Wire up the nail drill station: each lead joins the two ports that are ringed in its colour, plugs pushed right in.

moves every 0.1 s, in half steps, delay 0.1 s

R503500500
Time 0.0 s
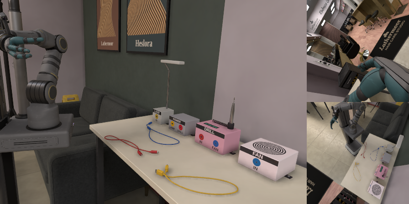C514 R410501428600494499502544410081t513490603i518589604m503590605e384498530

Rm500499500
Ri498500500m500484499
Ri496500500m500463488
Ri496500500m501453468
Ri497500500m502464463
Rm501483472
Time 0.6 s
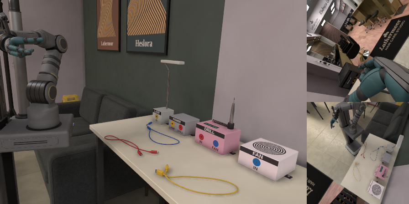C514 R410501429600494499502544410063t513490603i514589604m504541578e384498530

hold
Rm500498494
R503500498m500500496
R511504491t500506501i500495501
R525510480501500502500t500509500i499490498
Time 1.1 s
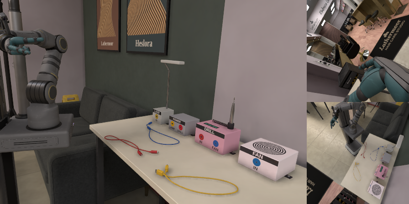C514 R411501428600494499502544410059t513491604i513588604m505537563e383498529

R548524464501500504500t500512495i500488494
R575536450503498508500t500513488i500487486
R597550446505498509500t500511487i500489488
R611558447506498513500t500511491i500490493
R617566461504498515500t501511496i501489499e500474452
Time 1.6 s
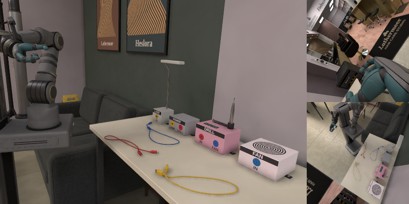C514 R425508419600499500501546411030t513510592i513567591m505537563e381493522

R620570474504498517500t501510498i501490500
R618574488502498519500t501505499i501495500
R618576501502498522500i500497500
R615580513502496524500
R612582525500496526500t500501500
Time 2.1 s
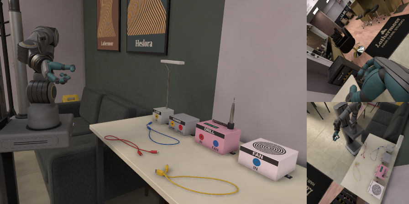C514 R450524417599513502496547412017t514518590i514558592m505537563e381489513

R605584539498494527500t500503500e508490468
R601584550497494528500t500501500i501497499e510492471
R593584562495494529500t500505498i501493497m501500497e512492473
R586584569495492529500t500501500i500498499m501500500e509492470
R577584577491492530500i499502501e511492468
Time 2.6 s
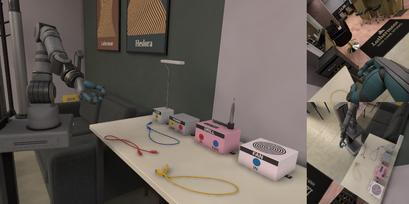C514 R470542428594533506491543410010t514522589i515553590m505537561e383487506

R570584585489490532500e510492461
R559584591488490533500e508492453
R550584598486488534500i500501500e510494448
R538584603482488535500
R529582610480486536500
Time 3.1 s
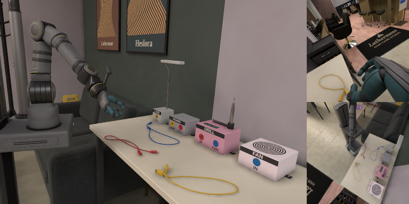C514 R481561447584554509489532406013t514521590i514557592m506537562e385486497

R517576612477486536500
R509572613475484536500
R496568611472484535500
R488562607469482532500
R484550592471484528500
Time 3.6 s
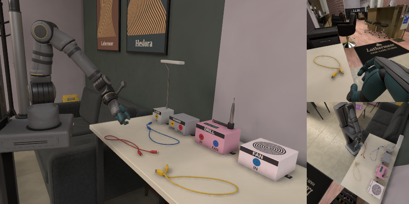C514 R482576470567574504494511401013t514521590i514557592m506537562e394487485

R482536571476488522500
R488522543486492514500
R493510521
hold
hold
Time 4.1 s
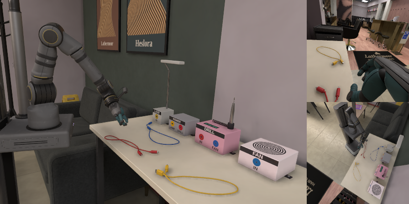C514 R479582480559581500500500400013t514521590i514557592m506537562e401489482

hold
hold
hold
R502500499
hold
R503500498
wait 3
R503500500
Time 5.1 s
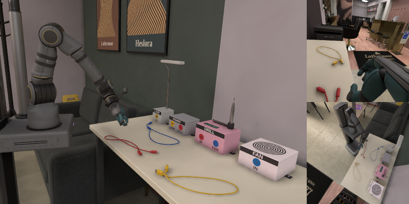C514 R479582480559581500500500400013t514521590i514557592m506537562e401489481

R513504500e516508482
R527512499e535518470
R550534499e573540450
R572558501e600564446
R583584505
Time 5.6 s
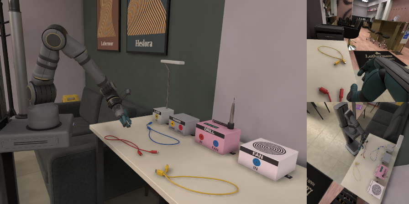C514 R486586480559581500499500400013t514521590i514557592m506537562e411494475

R582596506
R563588506
R542570505
R522542503
hold
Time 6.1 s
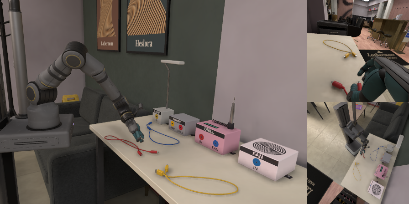C514 R498602481558581500499500400013t514521590i514557592m506537562e429510471

R503504500500500500500
hold
hold
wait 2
R513504500
R524510498
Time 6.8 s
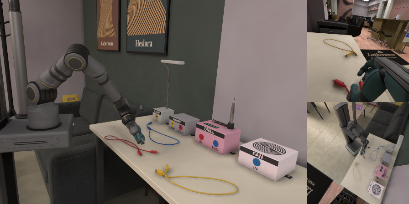C514 R499603481559581499499500400013t514521590i514557592m506537562e429510471

R543520499
R551526500
R550536499
R540540499
R524538498e524540498
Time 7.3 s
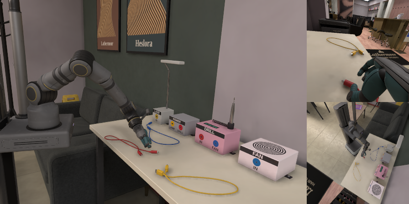C514 R508609481558581499499500400013t514521590i514557592m506537562e435518472

R513532500
R503524500
R500518500
R500510500
hold
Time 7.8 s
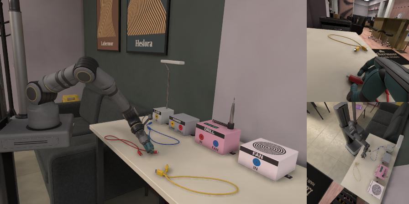C514 R510614481558581499499500400013t514521590i514557592m506537562e438523472

hold
Rt500503500i500497500
Rt501505500i501495500
Ri501495500
Rt500503500i500495500
Rt500502500i500495500
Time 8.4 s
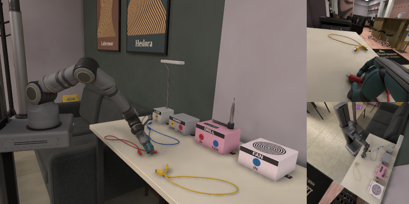C514 R510614481558581500499500400007t515525590i515553592m506537562e438523472

Ri501495500
Rt500502500i501495500
Rt500503500i501495500
Rt500500499i500499499
Rt500503498i500496497m500500498
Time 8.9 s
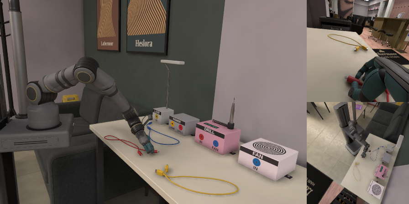C514 R510614481559581499499500400003t515527591i516548593m506537562e438523472

Rt501506496i501493495m500500497
Rt501507497
R500496500t501509496i502492496m500500497
R500480500
R500462500m500500497
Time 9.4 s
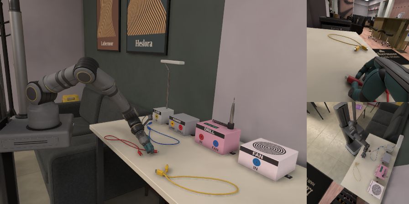C514 R510614481558581500499500400003t515526590i516547592m506537559e438522472

R500442500
R500430500
R500430500i500492495m500500497
R500438500
R500458500
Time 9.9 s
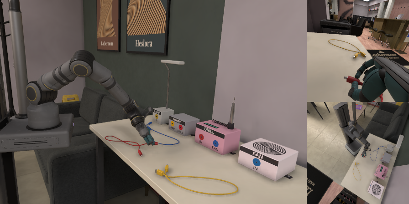C514 R510602481559581500499500400003t515526591i516547592m506537555e433514472

Rm500501498
hold
hold
hold
B503498500
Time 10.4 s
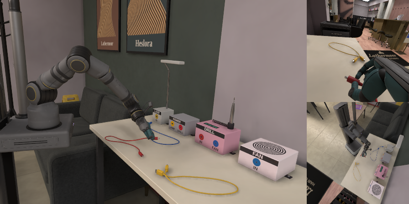C514 R510598481559581500499500400004t515526591i516547592m506538553e431512472

B512490500
B526480500
B538471500
B544466500
B544465500
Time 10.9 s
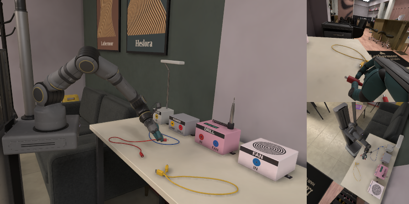C514 R525598475558581499499500400004t515526591i516547592m506538553e447512466

B540469500
B531477500
B517487500
hold
hold
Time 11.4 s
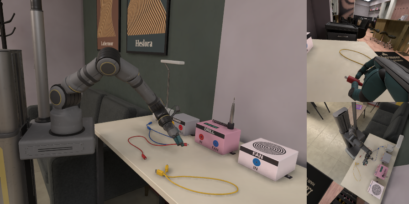C514 R541599468558581500499500400004t515526591i516547592m506538553e462512460

hold
hold
hold
hold
R500498500
R502492503500494500500
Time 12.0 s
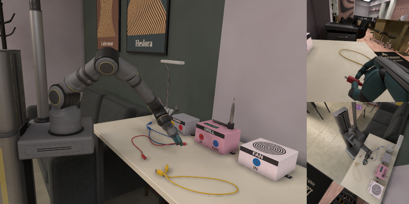C514 R540598469559581499499500400004t515526591i516547592m506538553e462512460

R505486509498486501500
R514478524500476503500
R526478543500466503500
R540486566500460503500
R552498584498456504500
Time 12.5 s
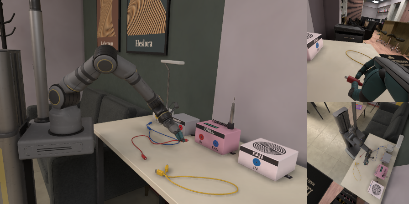C514 R544595475557582509517499401004t515526591i516547592m506538553e460510460

R560514595498456504500
R564524600498456504500
R564536593500458503500
R560540582500460503500
R551536561500466503500
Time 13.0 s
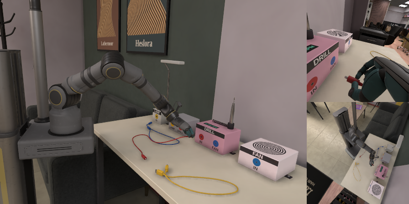C514 R556600495549584524546499411004t515526591i516547592m506538553e468519466

R538528541500474503500e522540505
R522516521501484502500
hold
hold
hold
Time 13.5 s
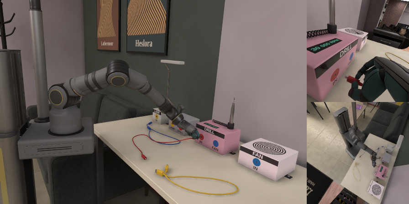C514 R561604501544584530556500417004t515526591i516547592m506538553e471524466

hold
hold
R499500498
R497500500
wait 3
R507504505
R513508507
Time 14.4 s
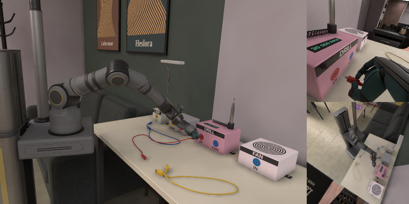C514 R560604501545584530556500417004t515526591i516547592m506538553e471524466

R521510514
R524508514500500497500
R521504514
R517500512
R515500509
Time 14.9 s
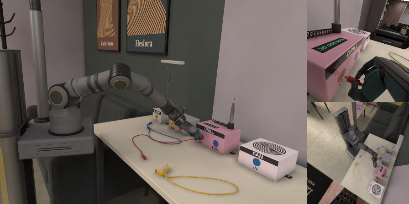C514 R565605504545584530556499417004t515526591i516547592m506538553e473528469

R513500510
R510500510
R508498507
hold
R502500503
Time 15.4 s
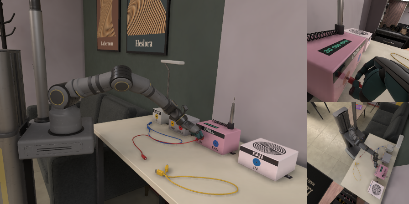C514 R567605506545584530556499417000t515532588i517542589m506538553e474529471

Rt500504499i500496499
Rt499498503i499502503m499499510
Rt500502503i500501503
Rt500503502
Rt500505500i500499500m500500503
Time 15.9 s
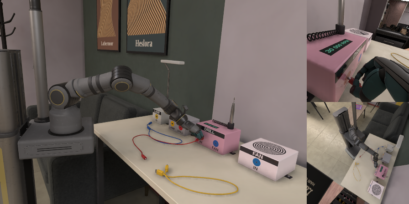C514 R567605506545584530556499417000t515533591i516543592m505537562e474530471

Rt500502499i500498499
Rt500502498i500496498m500500498
R500500497503500495500t500500499i500499499m500500498
R499500498507500489500t500494500i499506500m500500499
R498500497513500482500t500489501i498513500m500500501
R496500495517500476500t500489500i498513500
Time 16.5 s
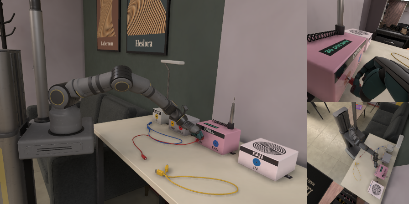C514 R567605506548581532556499417000t514531591i516546592m505536561e473529470

R496500495519500472500i499509500
R495500497520500471500m500500501
R496502498519498472500
R498504497517498476500
R499508498512498483500
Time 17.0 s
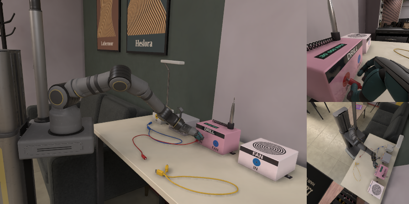C514 R566605505562566542556500417012t514522590i514557592m505536562e473530466

R500512500
R501516504
R502518503
R502516503
hold
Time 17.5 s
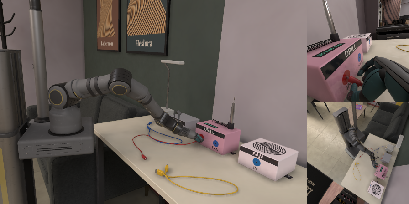C514 R567608506566560545557500418012t514522591i514557592m505536562e474533465

hold
hold
Rt500501500i500499500
R500502500t500505500i500495500
hold
Ri501495500
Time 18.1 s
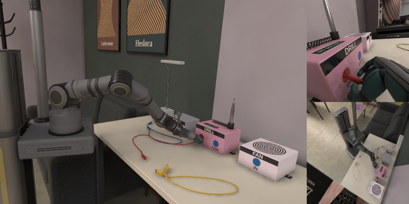C514 R567609506566560545557500418008t514525591i515554592m505536562e474533466

R499498498497502505500i501495500
R499496498492502512500i501495500
R499492498486502521500t500502500i500495500
R499490498481500528500t500499499i500499499
R499486498478500533500t501503498i501497497m500500498
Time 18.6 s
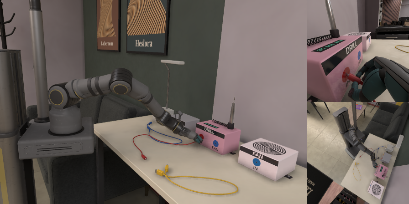C514 R566609506560569540556500417004t514526591i515549592m505536562e474531468

R500486500477500536500t501506497i501494496m500500497
R500486503479500535500t501507497
R500488503481500531500t501507497i501493497m500500497
R501492504486500521500t501507497m500500497
R502496506492500512500
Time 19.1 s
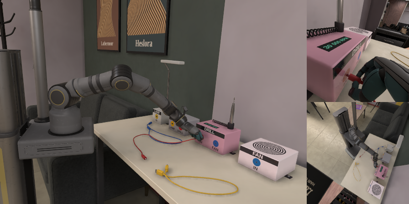C514 R566607505542586529556500417002t515527590i515548591m505537558e474529473

Rm500500497
R502500503498500501500
hold
Rm500500498
R501500502
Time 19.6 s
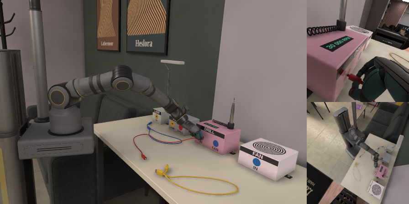C514 R566607506541587527556500417002t515527590i515548591m505537555e474530474

hold
R502500503t501512494i502488493m500501499
R506500508t502519490i504482488
R510500513t503520488i504480486
R511500517t503520488i503479485
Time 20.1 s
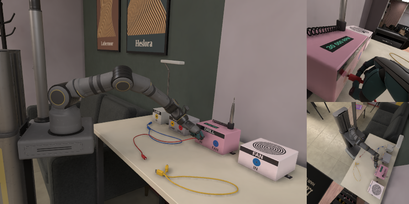C514 R567607506540587527555500417002t514529589i516549592m505538553e474530475

R514500517
R515502519i505479485m500500499
R512500518
R511500517
hold
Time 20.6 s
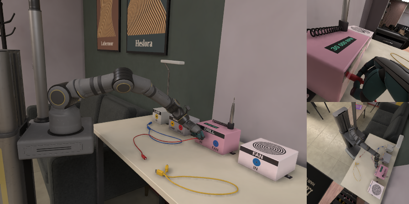C514 R568607507541588526555500416001t512530589i515549592m505538552e475532476

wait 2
R503498508t503510495i503488493
R499498498t501500500i500499500
R498500497t500499500i500501500
Rt500498500i500501500
Rt500498500i500501500
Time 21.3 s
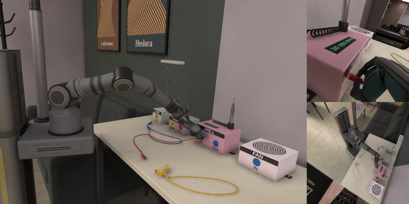C514 R568607507541587527556500417003t512528589i515551592m505538552e474531475

R500498500t500497500i500502500
R496490498t500493501i499507499m500499504
R493480495t501494501i499507499m500500505
R487462490t501497501i499504499m500500506e489474480
R480446488500498500500t502499501i500501500m500500505
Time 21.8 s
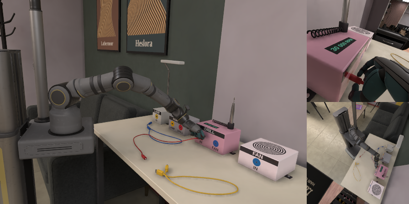C514 R567605507541587527556500417013t513522590i514558591m505537556e474529474

R468430492502494499500i500499500m500500505
R454422501502488499500
R433424522503482498500m500500502
R417434543503478498500
R406450565503478498500
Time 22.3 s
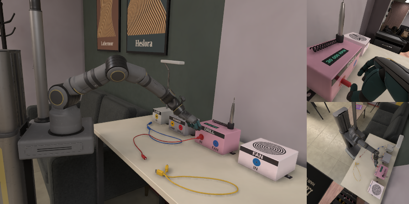C514 R558591507540586531562500421013t514521591i514557591m505537562e465514468

R403466580503480498500
R403482590503482498500e468460515
R405492596504482499500
R408502599504482499500
R410506599504482499500
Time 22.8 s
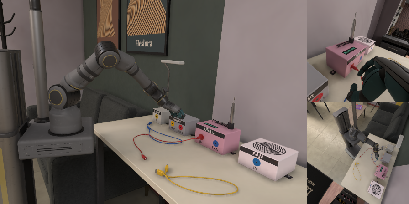C514 R538585525537585539572500431013t514521591i514557591m505537562e458505471

R412512601503484498500
R413518603503484498500
R415524601503484498500e515514544
R416530603503484498500e520522548
R419536600503482498500e524530553
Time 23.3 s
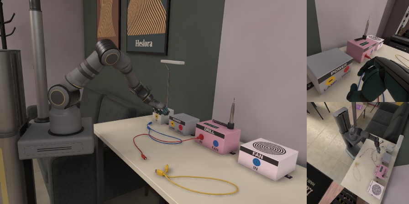C514 R519588546533583545580500440013t514521591i514557591m505537562e460506480

R420544599503480498500e523536558
R427556591503478498500e526542558
R435564582506478498500
R453564560506480498500
R468554541503482498500
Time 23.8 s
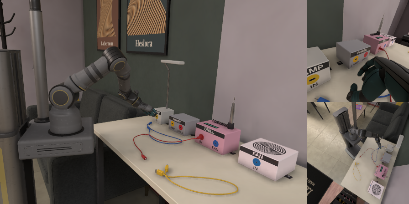C514 R503599566528581551588500452013t514521591i514557591m505537562e465514492

R484534518502488499500
hold
hold
hold
hold
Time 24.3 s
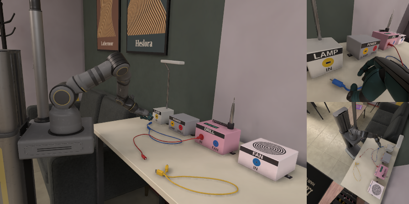C514 R500605570525580554591500458013t514521591i514557591m505537562e466517495

hold
hold
R503498498
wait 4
R506504511
R510508523500502500500
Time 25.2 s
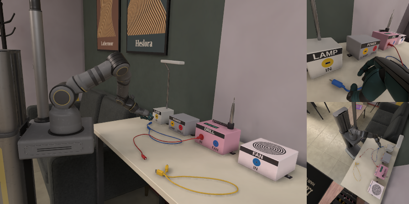C514 R500605570525580554591500458013t514521591i514557591m505537562e466517495

R518518539500504500500
R523526548
R522534547502504499500
R517540538503506500500
R510538523
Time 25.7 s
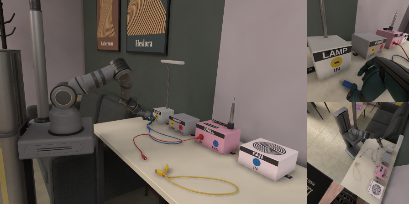C514 R504610579527580553589500455013t514521591i514557591m505537562e467525502

R506534511
R502524503
R500516500
R500510497
hold
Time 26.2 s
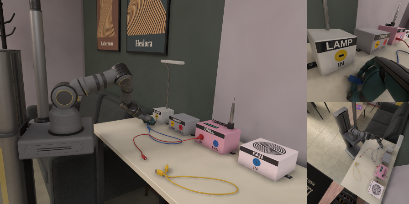C514 R505616580527580553589500454013t514521591i514557591m505537562e468530505

hold
Rt500503500i500497500
Rt500505500i501495500
hold
Ri501495500
